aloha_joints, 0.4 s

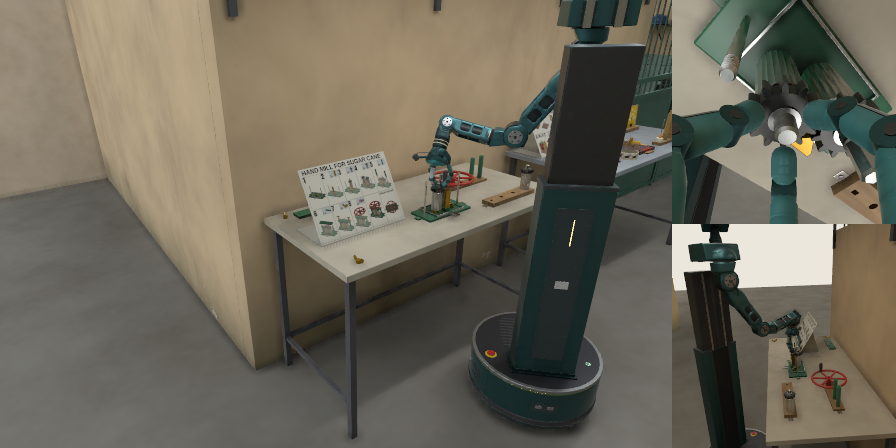R joints -80 26 77 32 -91 112, 117 459 144, 9 -5 -99, 88 -46 11, 30, tips 0 -23 152, 20 12 152, -21 12 153. Torso joints 813. Base. Camera -1750 505 797, 89 19 -41, 19 -98 -3
[-1.396, 0.458, 1.339, 0.560, -1.595, 1.950, 0.20, 0.000, -0.023, 0.152, 0.020, 0.012, 0.152, -0.021, 0.012, 0.153, 0.813, 0.000, 0.000, 0.000]

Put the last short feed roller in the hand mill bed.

[-1.335, 0.387, 1.644, 0.576, -1.693, 2.035, 0.23, 0.000, -0.026, 0.153, 0.021, 0.013, 0.152, -0.022, 0.013, 0.153, 0.812, 0.000, 0.000, 0.000]
